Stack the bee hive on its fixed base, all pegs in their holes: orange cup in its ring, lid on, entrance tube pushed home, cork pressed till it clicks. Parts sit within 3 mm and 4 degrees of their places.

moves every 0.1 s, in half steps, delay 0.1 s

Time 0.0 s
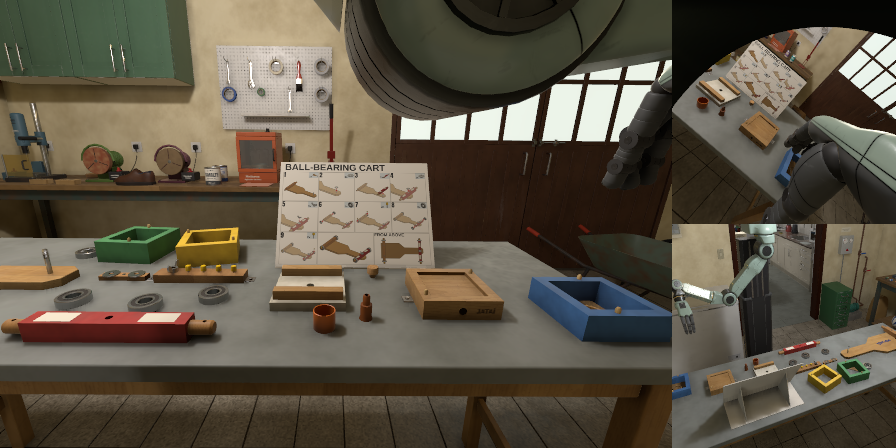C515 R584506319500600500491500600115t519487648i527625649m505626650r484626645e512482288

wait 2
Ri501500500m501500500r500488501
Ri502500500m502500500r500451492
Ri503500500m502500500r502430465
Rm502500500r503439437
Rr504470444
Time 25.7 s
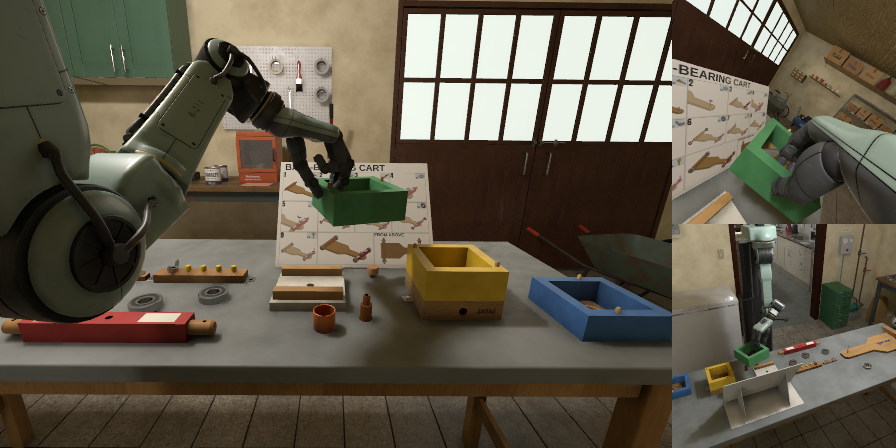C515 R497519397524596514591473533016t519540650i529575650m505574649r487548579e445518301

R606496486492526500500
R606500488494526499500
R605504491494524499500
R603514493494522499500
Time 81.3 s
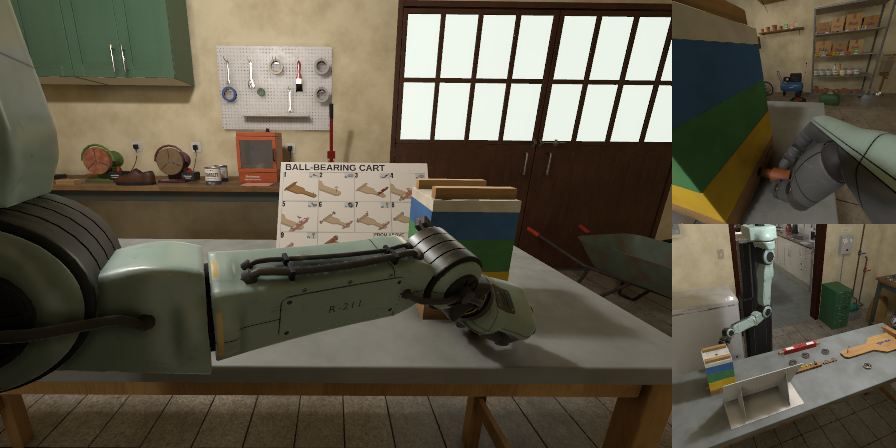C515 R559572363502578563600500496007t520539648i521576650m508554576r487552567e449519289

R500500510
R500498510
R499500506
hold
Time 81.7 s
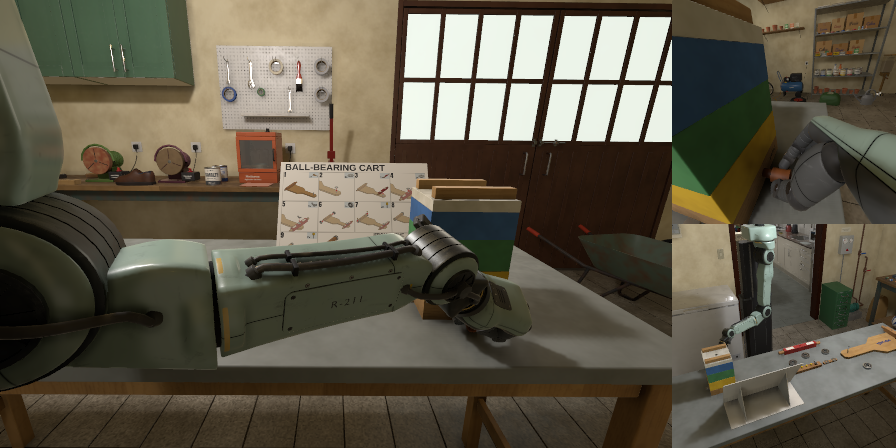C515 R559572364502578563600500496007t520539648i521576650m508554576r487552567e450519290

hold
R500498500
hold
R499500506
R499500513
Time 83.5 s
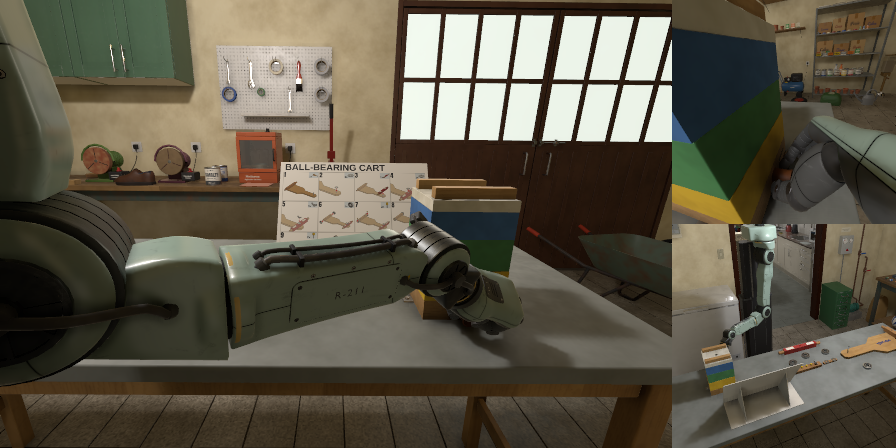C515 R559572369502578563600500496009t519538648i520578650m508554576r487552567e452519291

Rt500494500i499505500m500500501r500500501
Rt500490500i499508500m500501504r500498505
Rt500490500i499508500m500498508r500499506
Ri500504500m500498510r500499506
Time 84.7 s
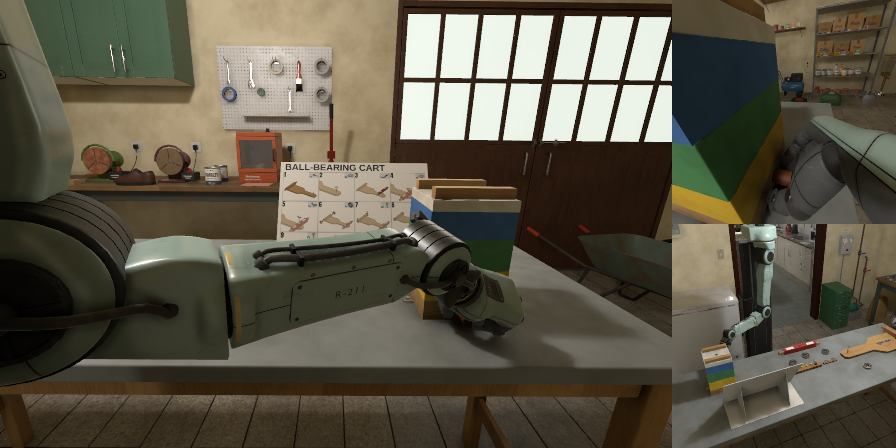C515 R559571368502578563600500496025t520526648i520587650m508552589r487548580e451519291

R462440462490494500500
R438446466482488500500
R418454475473484500500
R407464492471480499500
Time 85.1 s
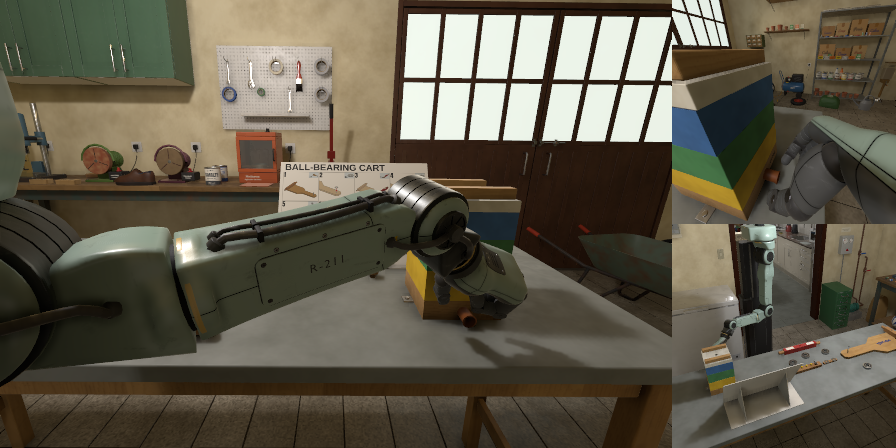C515 R551559360500583556600500500026t519525648i520588650m508552589r487548580e443519287

R404470505468480497500
R404474519468480497500
R409478531468478497500
R421482546470480497500
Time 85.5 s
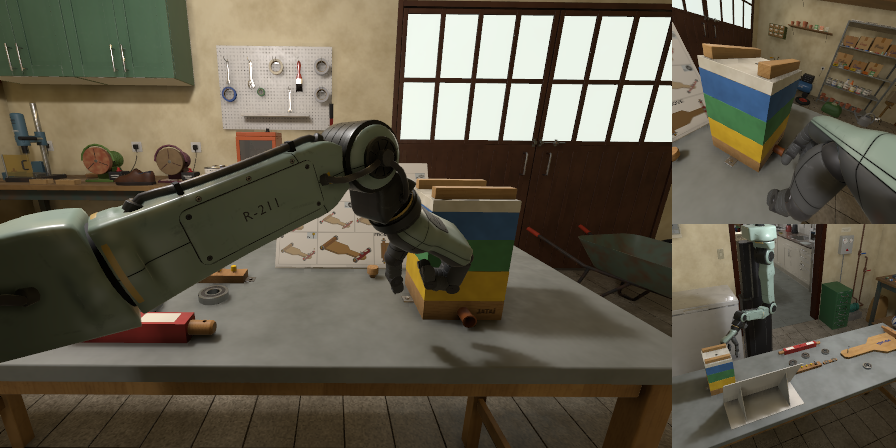C515 R530552359496594535599499514026t519525648i520588650m508552589r487548580e435519281

R432484558475482498500
R444486575474482496500
R459488594472480495500
R477490607471478493500
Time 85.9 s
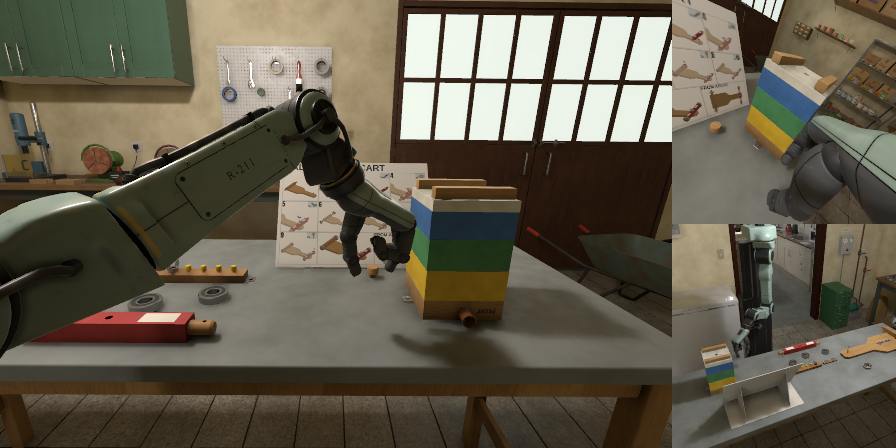C515 R514548370497599514596499527026t519525648i520588650m508552589r487548580e440519283

R495494613471478491500
R509500611473478490500
R520504606475478490500
R530512596476480487500
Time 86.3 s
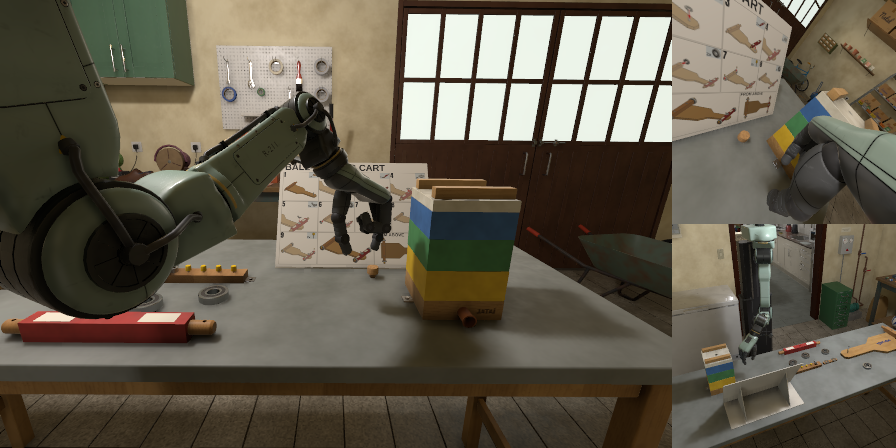C515 R513547393504599491590500543026t519525648i520588650m508552589r487548580e452517307

R535520586478482487500
R535532574481484488500
R533546560487488491500
R526554539494492493500
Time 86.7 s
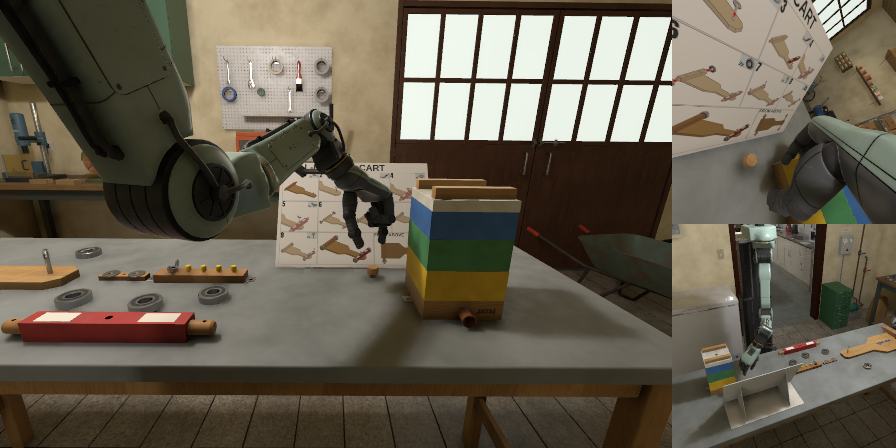C515 R520552412515595474584502555026t519525648i520588650m508552589r487548580e458509328

R512548516
R504534501
R501518498
R500508498
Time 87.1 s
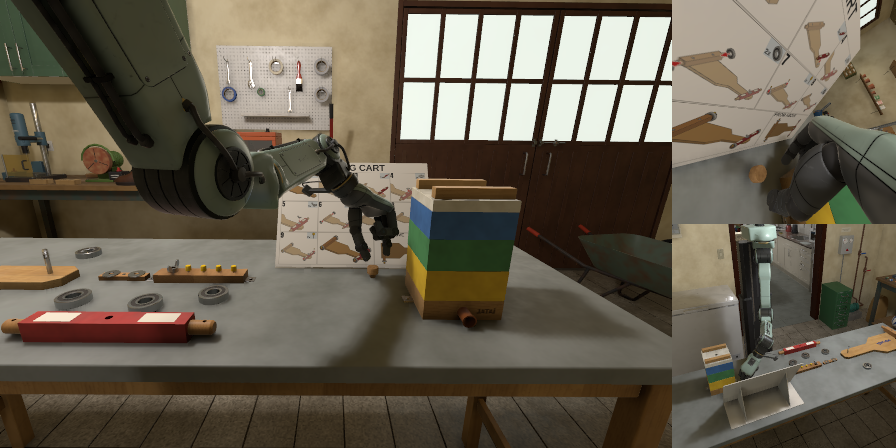C515 R524562417519594471582501557026t519525648i520588650m508552589r487548580e460507333

hold
hold
hold
hold
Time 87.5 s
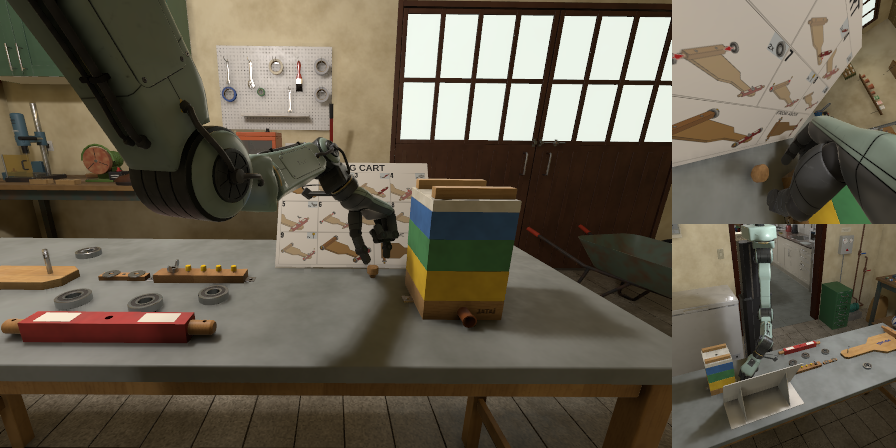C515 R524563417519594472582501558026t519525648i520588650m508552589r487548580e460507332

R499510502
R496522507
R494528510
R494530510
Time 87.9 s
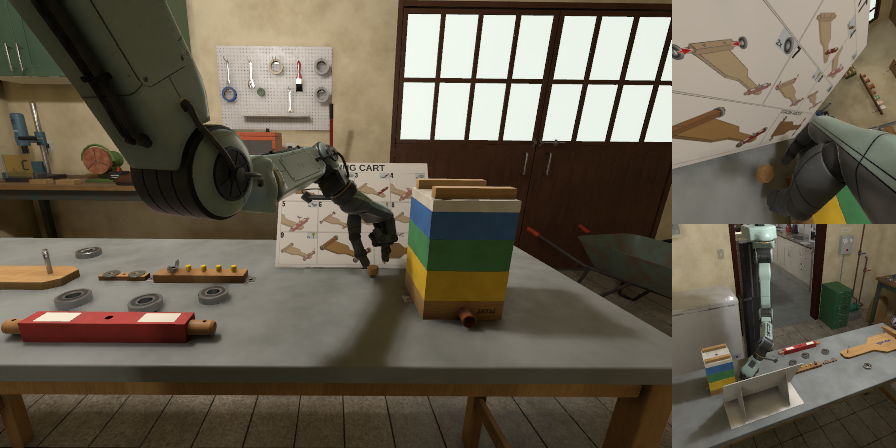C515 R523566418519594472582501557026t519525648i520588650m508552589r487548580e460507333

R494526508501500498500
R496520507
R497512505
hold
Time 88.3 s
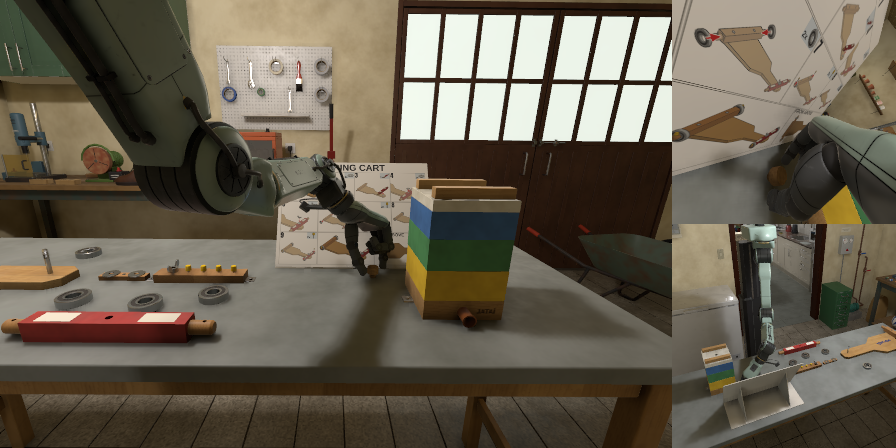C515 R522571420520594472582500557026t519525648i520588650m508552589r487548580e460506334

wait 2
Rt500501500i500497499
Rt500505500i500494500
Ri500495500
Ri500496500
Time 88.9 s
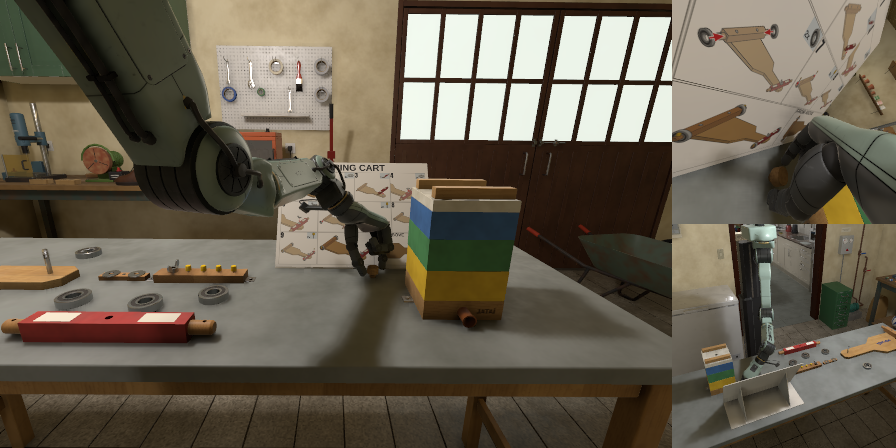C515 R522571420520594472582499557024t520526648i520586650m508552589r487548580e460506335

Rt500503500i500495500
Rt500503500i501495500
Rt500503500i501495500
Rt500504500i501495500
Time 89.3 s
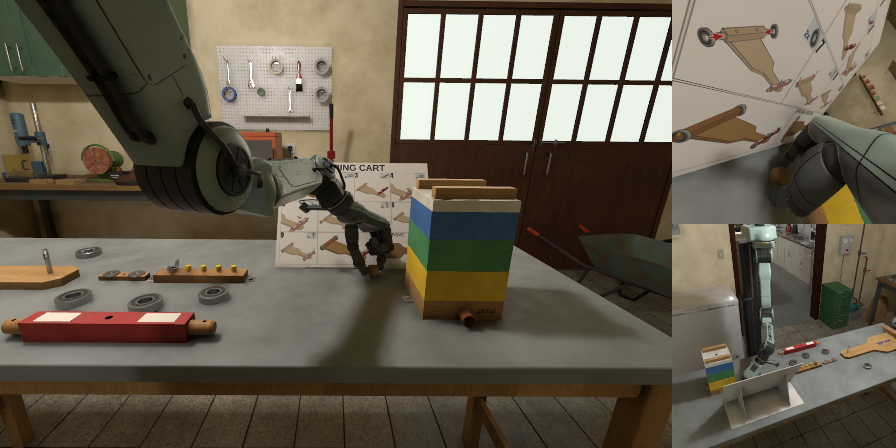C515 R522571420520594472582499557016t520531649i520580650m508552589r487548580e460506334

Rt500504500i500495500
Rt500499500i500499500
Rt501506499i501493498m500500499r500500499
Rt501514496i502486495m500500496r500500496
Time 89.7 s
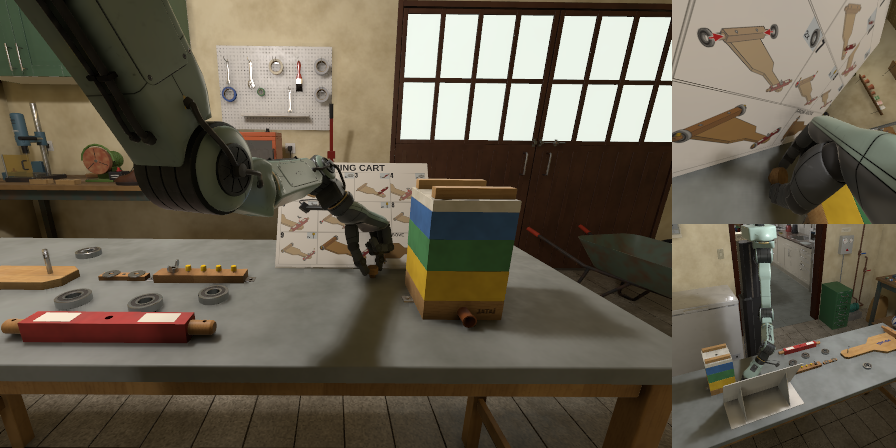C515 R522571420520594472582499557013t520533649i521577651m508552589r487548580e460506335

R500496498t502520495i503482494
R500478500m500500496r500500496
R500460500t502519495i503482495m500500496r500500497
R500454500m500500496r500500497
